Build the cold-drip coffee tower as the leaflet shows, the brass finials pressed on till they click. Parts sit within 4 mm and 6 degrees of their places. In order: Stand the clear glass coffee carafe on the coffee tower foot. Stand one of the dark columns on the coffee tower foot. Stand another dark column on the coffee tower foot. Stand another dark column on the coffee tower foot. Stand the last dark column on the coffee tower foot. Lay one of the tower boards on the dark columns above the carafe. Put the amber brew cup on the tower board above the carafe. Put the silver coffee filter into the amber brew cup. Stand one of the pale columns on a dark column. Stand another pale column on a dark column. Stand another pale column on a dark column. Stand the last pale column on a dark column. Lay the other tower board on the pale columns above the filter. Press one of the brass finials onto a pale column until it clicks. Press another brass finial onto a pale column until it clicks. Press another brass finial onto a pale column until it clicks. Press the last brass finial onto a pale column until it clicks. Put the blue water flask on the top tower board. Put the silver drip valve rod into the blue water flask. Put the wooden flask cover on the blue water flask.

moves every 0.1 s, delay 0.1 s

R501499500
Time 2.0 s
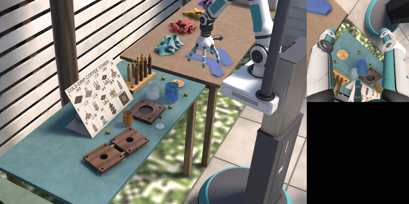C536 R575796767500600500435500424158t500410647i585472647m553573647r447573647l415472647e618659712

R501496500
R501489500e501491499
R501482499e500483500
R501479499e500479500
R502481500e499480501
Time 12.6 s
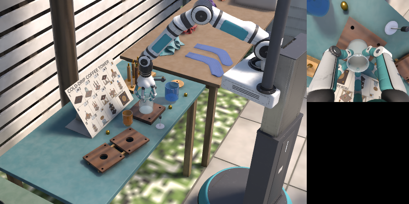C536 R490831715500600500420500440046t500469646i530490646m518525646r482525646l471490646e560695701

R501504500
R502504500
R502502500
hold
hold
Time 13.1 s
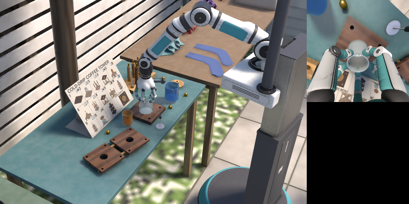C536 R490834715500600500420500440046t500469646i530490646m518525646r482525646l471490646e559697702

Rt500511496i487504495m493487495r507489495l513503495
Rt500503499i497501499m498497499r502497499l503501499
Rt500499500i501500500m500501500r500501500l499500500
hold
Rt500500499m500500499r500500499
Rt500499500i500500499m501500500r499500500l499500500
R501499500t500497500i503499500m502502500r498502500l497499500
Rt500492500i508497500m505506500r495507500l492497500
Rt500493500
Ri504499500
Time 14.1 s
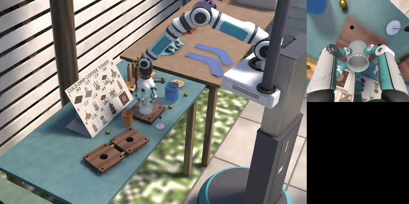C536 R490834715500600500420500440061t500461646i537488646m523531647r478531646l464488646e559697702

hold
hold
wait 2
R502492500
R502483500
R501470500
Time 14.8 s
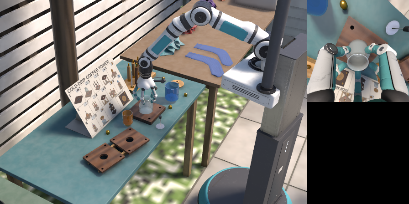C536 R490832715500600500420500440067t500458646i539487646m525534647r476534646l461487646e559696702

R501461500
R502458500
R501459501
R501465501
R501473500t500501500i499500500m499499500r501499500l501501500
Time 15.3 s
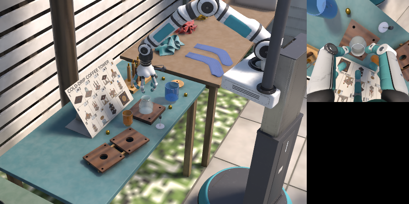C536 R490811715500600500420500440067t500458646i539487646m525534647r476534646l461487646e566683700

R501482500t500505500i495501500m497496500r503496500l505502500
R501488500t500508500i492502500m495493500r505493500l508503500
Rt500510500i490503500m494491500r506492500l510503500
R502498500t500502499i497501499m498497499r502498499l503501499
R502499500t500507498i490503497m494492497r506492497l510503497
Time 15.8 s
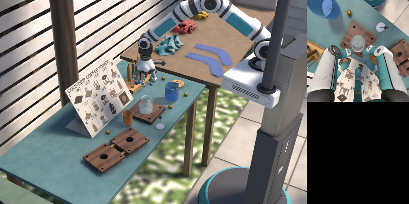C536 R490805715500600500420500440049t500468646i531490646m519526647r481527646l469490647e569679700

Rt500502500i498501500m498498500r501498500l502501500
Rt500503501i498501501r501498501l502501501
Rt500502499i497501499m498497499r502498499l503501499 B506503500
Rt500509497i488504495m492489495r508489495l513504495 B516509500
Rt500499500i501500500m500500501r500500501l500500501 B527514500
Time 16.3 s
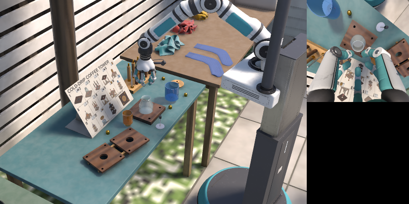C536 R489804716500600500420500440038t500472645i525492645m516522645r484522645l475492645e568679700

Rt500502500i497501500m498498500r501498500l503501500 B535518500
Rt500496502i506498503m504506503r496505503l493498503 B539521500
B540522500
B537520500
B530516500
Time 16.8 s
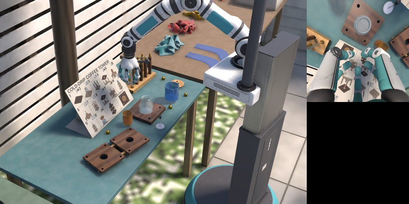C536 R465805721500600500420500440039t500472646i526492646m516522646r484522646l474492646e547679704

B521511500
B510505500
hold
hold
hold
